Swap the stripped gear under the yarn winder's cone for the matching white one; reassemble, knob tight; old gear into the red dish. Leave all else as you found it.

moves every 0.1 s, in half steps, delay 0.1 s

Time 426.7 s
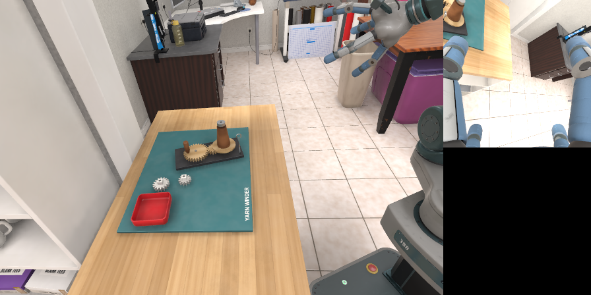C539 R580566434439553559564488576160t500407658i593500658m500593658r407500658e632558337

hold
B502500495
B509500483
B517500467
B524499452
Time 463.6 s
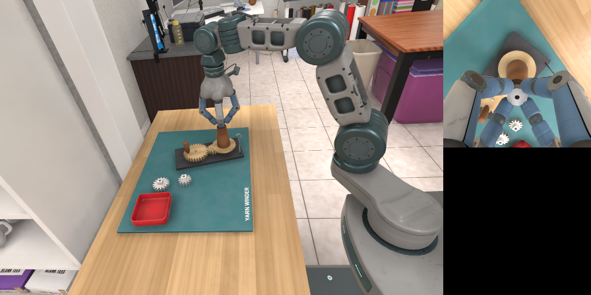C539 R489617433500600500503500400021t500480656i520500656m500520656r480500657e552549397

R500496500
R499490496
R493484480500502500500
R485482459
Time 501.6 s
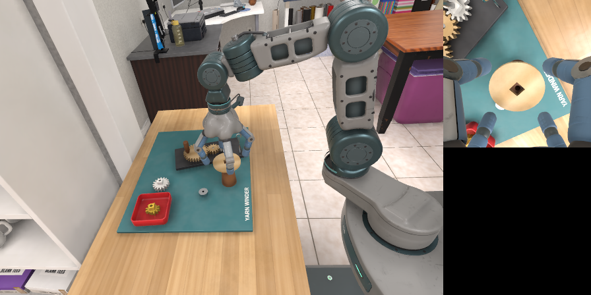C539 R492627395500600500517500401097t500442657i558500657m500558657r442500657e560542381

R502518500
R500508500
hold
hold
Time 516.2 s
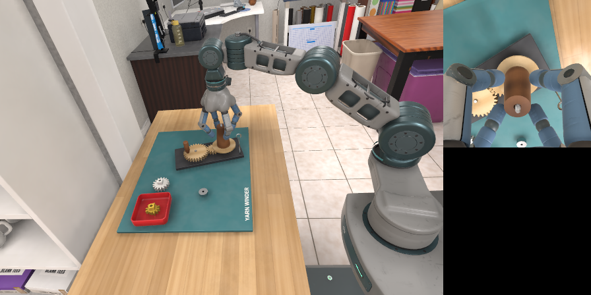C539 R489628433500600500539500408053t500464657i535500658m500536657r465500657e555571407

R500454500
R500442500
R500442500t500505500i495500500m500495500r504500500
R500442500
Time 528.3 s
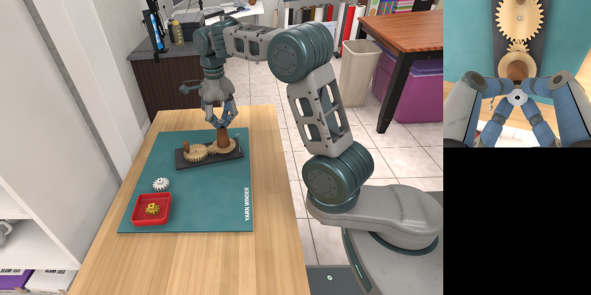C539 R489619433500600500570500571021t500481657i520500656m500521656r480500657e534549376

R500502500502606500500
R500502500502606500500
R500502500500606500500
R500502500500598500500t500509496i486500493m500486493r515500493
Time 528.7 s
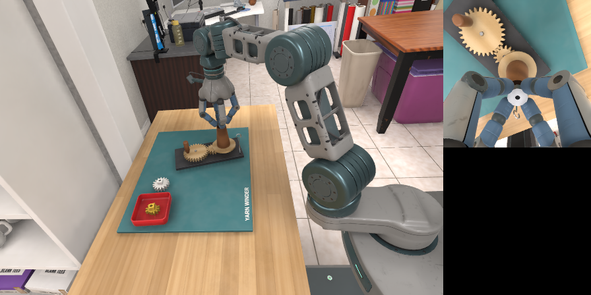C539 R489619433500600500600500501021t500481657i520500656m500521656r480500657e533550375

R500502500500562500500t500503499i495500498m500495498r505500498
R500502500500524500500t500499500i501500500m500501500r499500500
Rt500497500i503500500m500503500r497500500
R500502500500492500500t500495500i505500500m500505500r495500500
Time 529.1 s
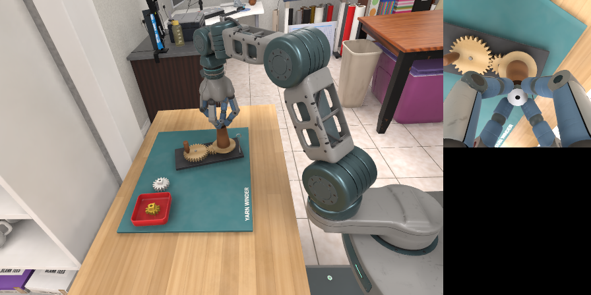C539 R489619433500600500593500464024t500479657i522500657m500522656r479500657e532550375

R500502500500452500500
R500500500500412500500t500496500i502500500m500502500
R502500500500392500500i501500500r498500500
R502500500500390500500t500498500i501500501m500501501r498500500
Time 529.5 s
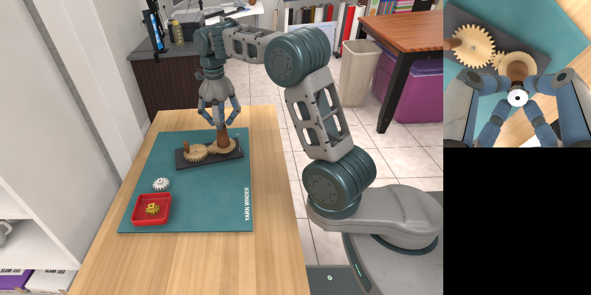C539 R489619433500600500600500507033t500475657i525500657m500526656r475500657e533549376

R500500500500388500500i502500501
R500500500500388500500
R500500500500388500500
R500500500500388500500
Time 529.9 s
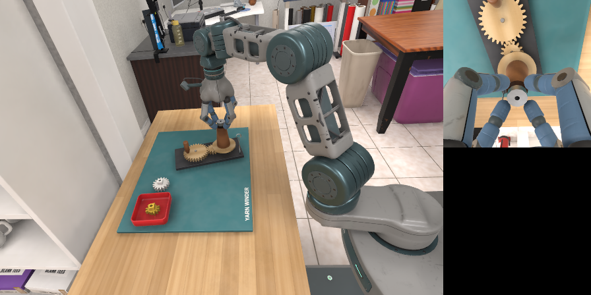C539 R489619433500600500563500578035t500473657i527500657m500527657r473500657e534548377

R500498500500388500500
R500500500500390500500
R500500500500390500500e501500504
R500500500500388500500
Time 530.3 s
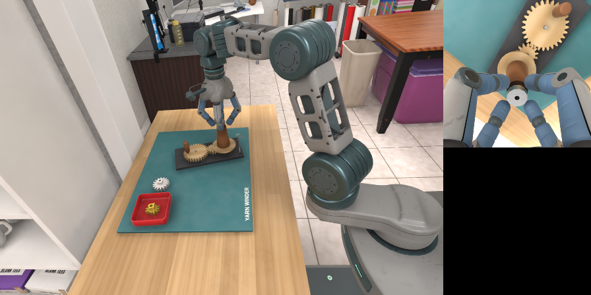C539 R489619433500600500486500599035t500473657i527500657m500527657r473500657e536547378

R500500500500388500500
R500500502500390500500
R500500500500390498500
R500500498500388498500
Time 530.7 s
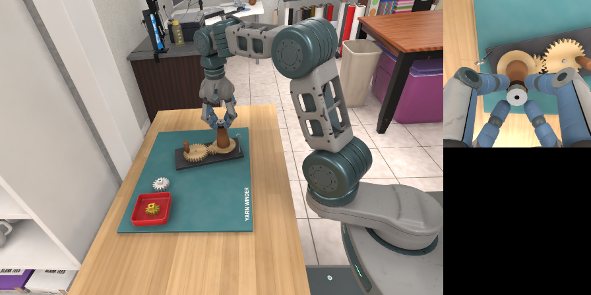C539 R489619433500600500418500557035t500473657i527500657m500527657r473500657e537547379

R500500500500388500500
R501500502498388500500
R500500500500388500500
R499500498500390500500
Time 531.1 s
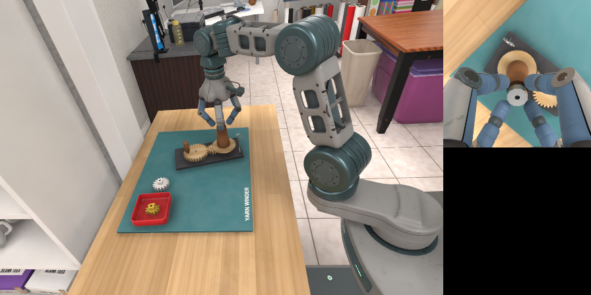C539 R489619433500600500401500488035t500473657i527500657m500527657r473500657e539546381

R500498500500390500500
R502500500500388500500
R500500500500388500500
R500500500500388500500
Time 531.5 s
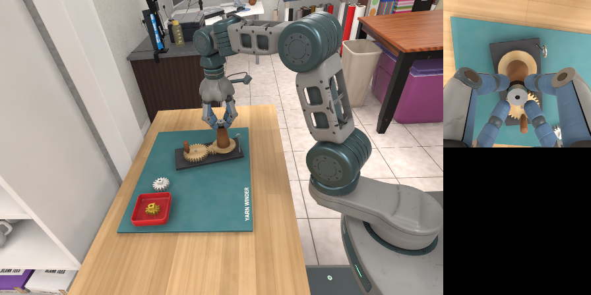C539 R489619433500600500450500414035t500473657i527500657m500527657r473500657e542546384

R500500500500390500500
R500500500500394500500t500504500i495500500m500495500r504500500
R500498500500418500500
R500496500500446500500t500504500i495500500m500495500r504500500
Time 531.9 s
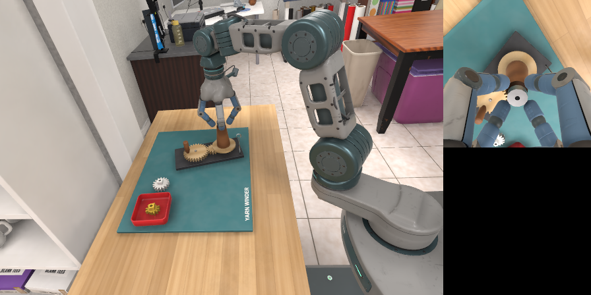C539 R489619433500600500525500403032t500475657i525500658m500525657r474500657e543546386

R500498500500474500500t500504500i495500500m500495500r505500500
Rt500504500
Rt500501500i497500499m500497499r502500499
R500500500t500504497i491500495m500491495r508500496
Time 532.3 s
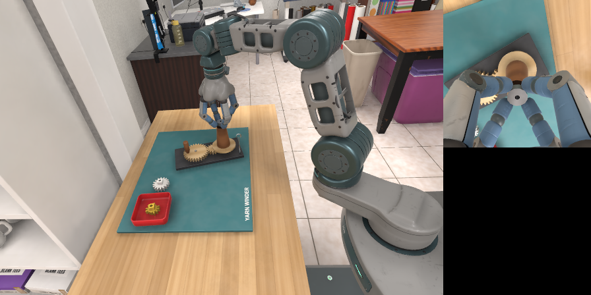C539 R489619433500600500541500409024t500479657i522500658m500522658r478500658e544546386

R500500500500508500500t500508495i484500491m500484491r514500492
R500500500500546500500t500510494i482500490m500482490r517500491
R500498500500588500500m500482491
R500498500502610500500t500510495i482500490m500482490r517500491
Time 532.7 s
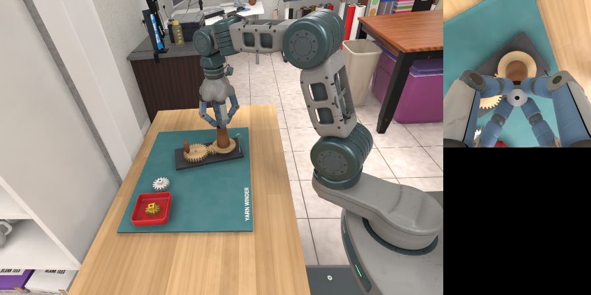C539 R489619433500600500520500402021t500480656i520500657m500520657r480500656e543546386

R500498500502614500500i481500490m500481490r518500491
R500496500500614500500
R500496500500614500500
R500496500500614500500
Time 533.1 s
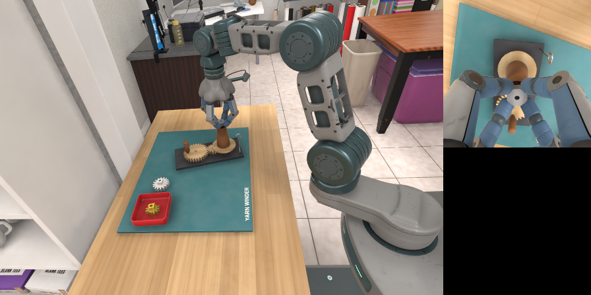C539 R489619433500600500441500419021t500480655i520500657m500520657r480500656e541546384

R500496500500614500500
R500496500500614500500
R500496500500614500500
R500496500500612500500
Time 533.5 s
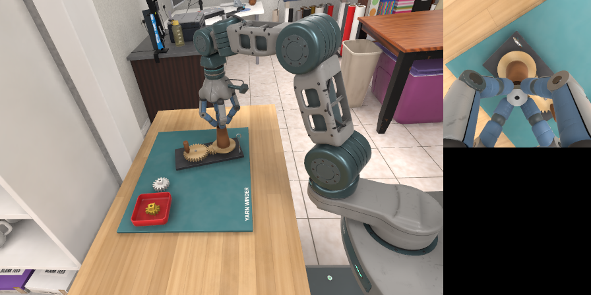C539 R489619433500600500400500490021t500480655i520500657m500520656r480500656e539546381

R500496500500612500500
R500496500500614500500
R500496500500614500500
R500496500500614500500
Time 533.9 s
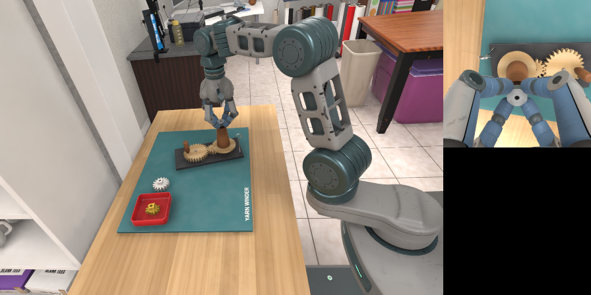C539 R489619433500600500433500575021t500480656i520500657m500520656r480500656e537547379

R500496500500614500500
R500496500500612500500
R500496500500612500500
R500496500500614500500
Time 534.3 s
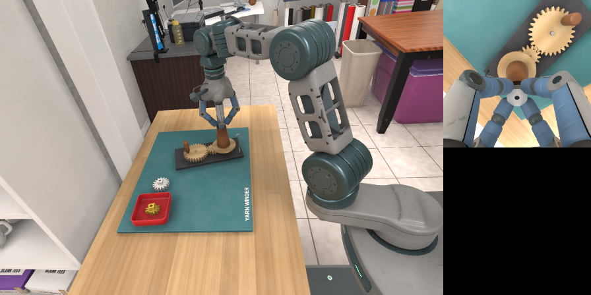C539 R489619433500600500500500600021t500480656i520500657m500520656r480500656e536548378

R500496500500614500500
R500496500500614500500
R500496500500614500500
R500496500500614500500
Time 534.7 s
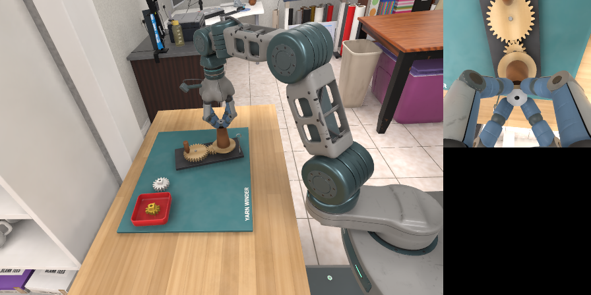C539 R489619433500600500575500567021t500480655i520500657m500520657r480500656e534549377

R500496500500612500500
R500496500500612500500
R500496500502606500500t500507497i486500493m500486493r514500493
R500496500502568500500t500502499i495500498m500495498r505500498
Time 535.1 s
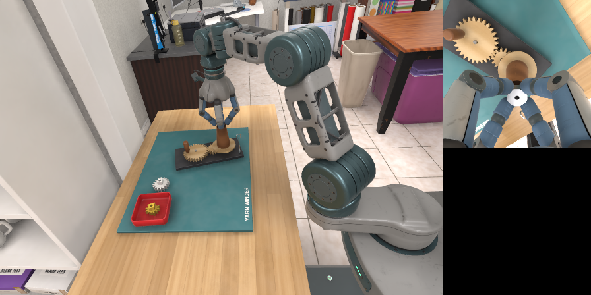C539 R489619433500600500598500481021t500480656i520500657m500520657r480500656e533550375

R500496500500526500500t500499500i501500500m500501500r499500500
Rt500497500i503500500m500503500r497500500
R500498500500492500500t500497500i503500500m500503500r497500500
R500498498500454500500
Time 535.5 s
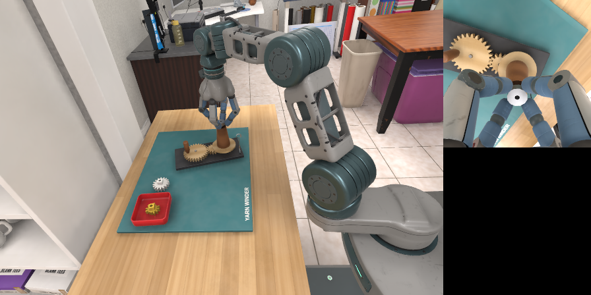C539 R489619433500600500596500470026t500478656i522500657m500523657r477500657e533550375

R500500500500412500500t500499500
R500502500500392500500t500498501i503500500m500502500r498500500
R500500500500388500500t500498501i503500500m500503500r497500500e500500500
R500500498500388500500t500497501i503500500
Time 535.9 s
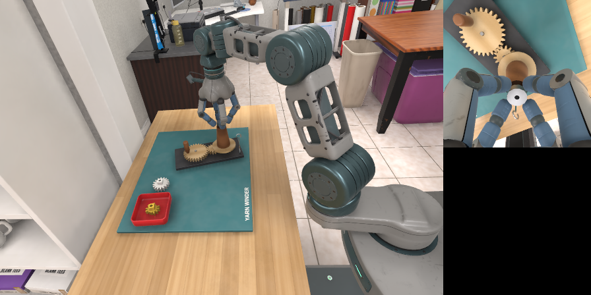C539 R489619433500600500591500542031t500475657i525500657m500525657r475500657e533549376

R500500498500388500500r498500501
R501500502500390500500
R502500500500390500500
R500500500500388500500
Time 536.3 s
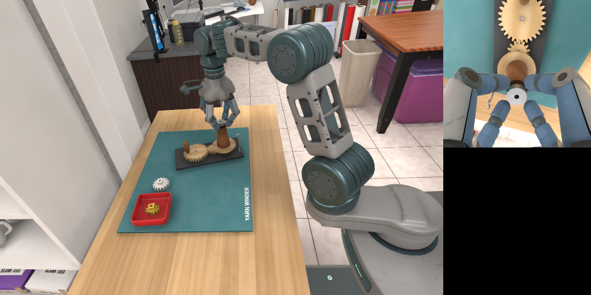C539 R489619433500600500531500595035t500473657i527500657m500527657r473500658e535548376

R500500500500388500500
R500500500500388500500
R500500500500388498500
R500498500500388498500
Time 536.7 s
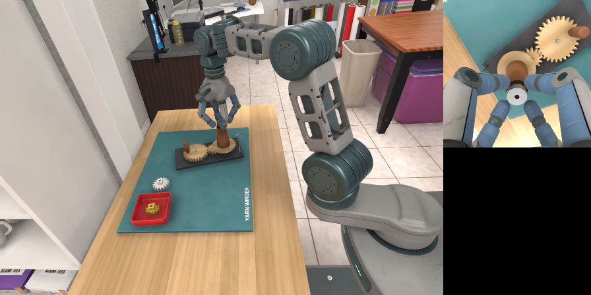C539 R489619433500600500451500587035t500473657i527500657m500527657r473500658e536547378

R500498500500390500500
R500500500500390500500
R500500500500388500500
R500500500500388500500
